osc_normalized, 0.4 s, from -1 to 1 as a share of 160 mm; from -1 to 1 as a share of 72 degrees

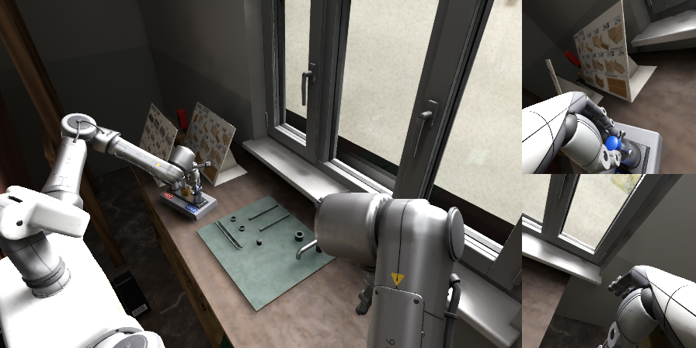R 454 -481 1224, 0 1 -100, 88 -48 0, 104, tips 9 -10 133, 25 112 135, 7 113 135, -11 113 131. L 605 405 912, -1 0 -100, -56 -83 0, 21, tips 15 -29 134, 26 -66 136, 7 -67 135, -11 -43 71. Base. Camera 101 -566 1690, 55 61 -57, 71 -70 -5

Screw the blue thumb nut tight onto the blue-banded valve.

[0.001, 0.002, 0.000, 0.000, 0.000, 0.000, -1.00, 0.000, 0.000, 0.000, 0.000, 0.000, 0.000, 0.000, 0.000, 0.000, 0.000, 0.000, 0.000, -0.003, -0.001, -0.005, -0.004, -0.004, -0.622, 0.93, 0.006, -0.079, -0.020, -0.004, 0.005, -0.009, 0.000, 0.028, -0.011, 0.000, -0.001, -0.015, 0.000, 0.000, 0.000]
